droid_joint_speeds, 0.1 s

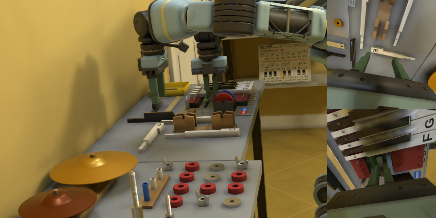R joints 131 9 -100 95 -83 81 -5, 468 28 35, 1 0 -100, -100 0 -1, 13. L joints 145 46 -111 90 -75 85 41, 570 296 106, 1 0 -100, -1 100 0, 62. Torso joints 317. Base. Camera 146 1732 468, 27 -93 -26, -96 -25 -11

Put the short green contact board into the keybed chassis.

[-0.03, 0.02, -0.02, 0.02, -0.04, -0.02, -0.08, 0.92, 0.00, 0.00, 0.00, 0.00, 0.00, 0.00, -0.01, 0.44, 0.000, 0.000, 0.000, 0.00]
